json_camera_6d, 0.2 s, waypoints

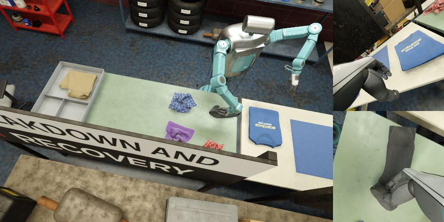R 462 -12 1771, -79 -22 56, 33 62 71, 1, tips 17 40 123, 21 57 125, 4 56 124. L 1057 -205 1704, -5 46 89, -13 -88 45, 44, tips 15 -18 124, 21 -76 125, 4 -76 126. Base. Camera 1585, 5 -46 -89
{"right": {"position": [0.462, -0.012, 1.771], "rotation": [0.511, -0.748, 0.423, 0.327, 0.624, 0.710], "gripper": 0.001, "thumb": [0.017, 0.040, 0.123], "index": [0.021, 0.057, 0.125], "middle": [0.004, 0.056, 0.124]}, "left": {"position": [1.057, -0.205, 1.704], "rotation": [-0.990, 0.089, -0.106, -0.128, -0.882, 0.453], "gripper": 0.044, "thumb": [0.015, -0.018, 0.124], "index": [0.021, -0.076, 0.125], "middle": [0.004, -0.076, 0.126]}, "base": [0.000, 0.000, 0.000]}

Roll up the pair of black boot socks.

{"right": {"position": [0.465, -0.010, 1.772], "rotation": [0.493, -0.761, 0.421, 0.355, 0.618, 0.701], "gripper": 0.000, "thumb": [0.017, 0.059, 0.115], "index": [0.020, 0.043, 0.119], "middle": [0.005, 0.051, 0.122]}, "left": {"position": [1.056, -0.205, 1.704], "rotation": [-0.990, 0.089, -0.106, -0.128, -0.882, 0.453], "gripper": 0.044, "thumb": [0.015, -0.017, 0.124], "index": [0.021, -0.075, 0.125], "middle": [0.004, -0.076, 0.125]}, "base": [0.000, 0.000, 0.000]}
